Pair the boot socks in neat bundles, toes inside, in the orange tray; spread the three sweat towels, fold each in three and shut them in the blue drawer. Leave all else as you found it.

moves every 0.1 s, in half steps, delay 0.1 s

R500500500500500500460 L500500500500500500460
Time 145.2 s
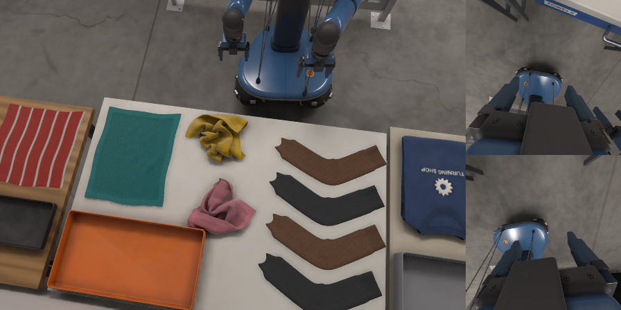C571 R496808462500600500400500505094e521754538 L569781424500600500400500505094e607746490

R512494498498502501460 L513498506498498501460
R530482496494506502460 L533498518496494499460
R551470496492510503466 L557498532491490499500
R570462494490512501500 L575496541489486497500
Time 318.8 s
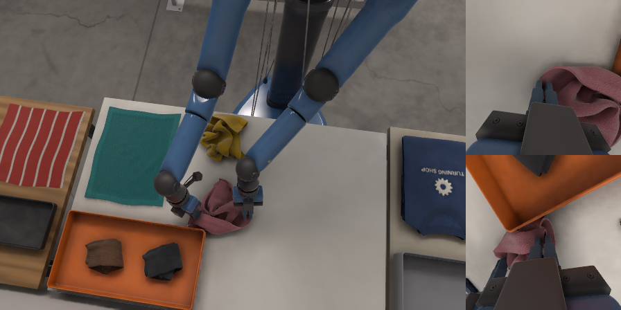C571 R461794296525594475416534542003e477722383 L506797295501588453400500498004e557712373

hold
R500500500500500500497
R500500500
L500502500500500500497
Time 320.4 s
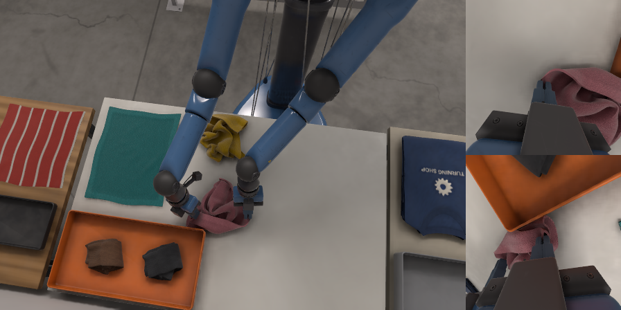C571 R461791296524594474415533541003e479725385 L506794295500589454400500499004e561719377

R514416505490494517500 L523414500
R521414503490494517500 L532410498498500500500
R529420501489494515500 L542414493496502499500
R537428499489494513500 L548420488496502499500
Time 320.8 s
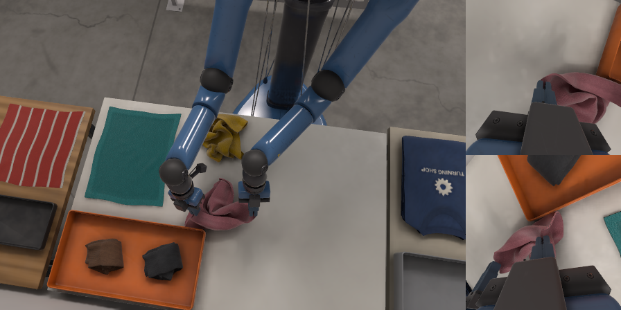C571 R465773297513594467410525536003e485731390 L512776295500588453400500500004e568726380

R544432495488494511500 L556426486496502499500
R550438495490496511500 L562430484496504499500
R554440494490496511500 L566434483496504499500
R556444494491496513500 L568436483496502499500
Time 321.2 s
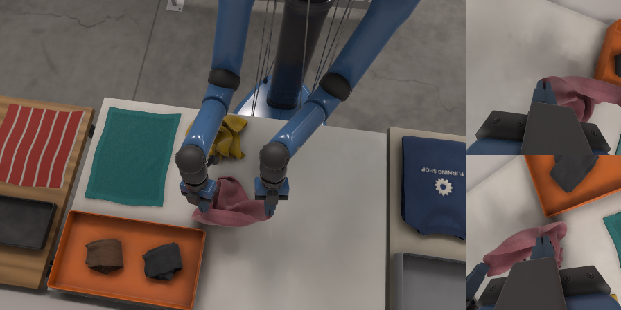C571 R476757296505591459406518530002e491733392 L527758291499587450400500503004e575730381

R558446493491496513500 L570438482496502499500
R560446493490494511500 L570440482496502501500
R562446492490496511500 L570442482496502501500
R562444490490496511500 L569442480494504500500
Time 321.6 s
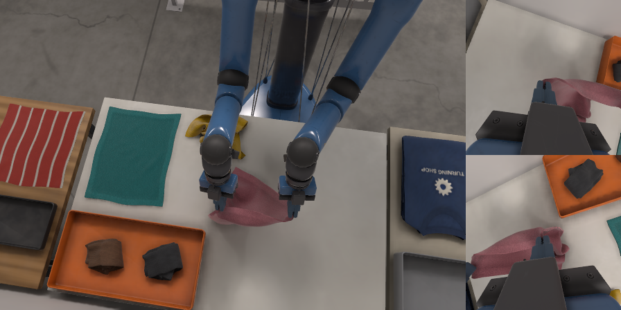C571 R490744294498588452404512526002e498733391 L542744288497585447400500504004e581731379

R561444488490496511500 L571440480494504500500
R562444486490496509500 L571442480494504500500
R564444484492496508500 L573444477494502500500
R565446481493498506500 L572446475494502500500
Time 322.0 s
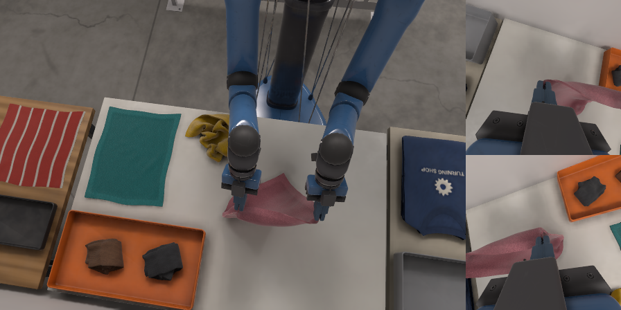C571 R504732291493584446403507523002e505731387 L558731283496582443400500507004e587731375

R567448479491498506500 L574448473492504500500
R570450474492498508500 L573448471492504502500
R569450472491498506500 L575450470494504501500
R553460480493498504500 L559462479496502499500
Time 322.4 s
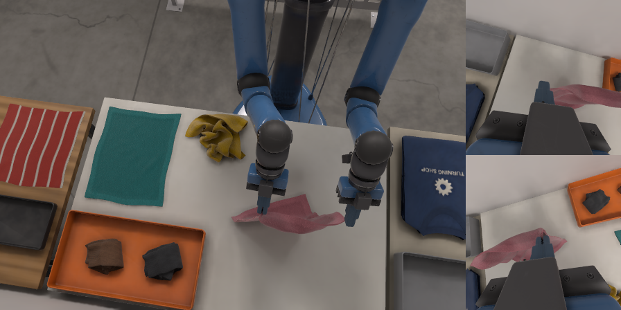C571 R517722286490581442402504522002e514725381 L573721277494579440400500510000e594728368

R523482492497498503500 L525482492
hold
L494500501
R496498501 L498498500
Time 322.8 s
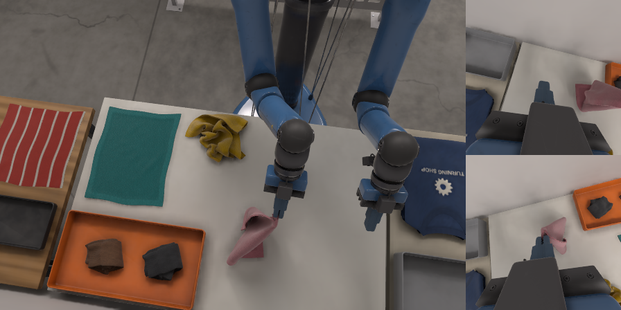C571 R522718284490579440402503520002e516724380 L578718275494579439401500511000e596727367

hold
hold
L502500501
hold
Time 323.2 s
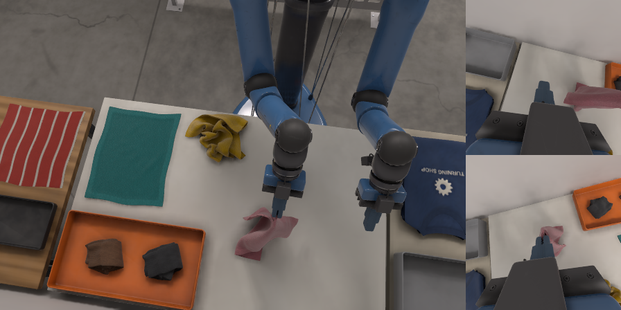C571 R522718284490579440402503520002e516724380 L579718275494579439401500510000e596727367

R500500502
L498500500500502500540
R502492500498500500500 L502506501498506500540
R505484497495500503500 L507514504496514501540
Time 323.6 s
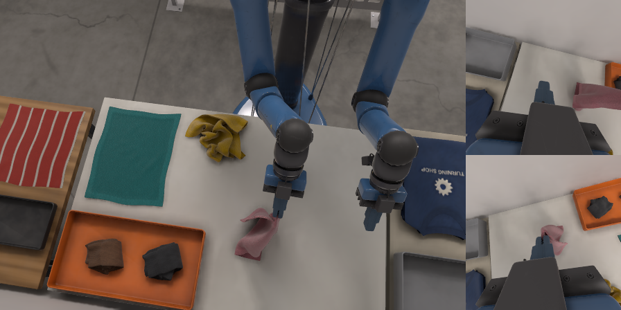C571 R522718284490579439402503521002e516723380 L578718275492578438401500513000e596728368

R509476496493500504500 L514522507497524503540
R511468495491500504500 L517528508495530503540
R511464493489500505500 L517532508493534504540
R509466494489500505500 L515532511493534504528
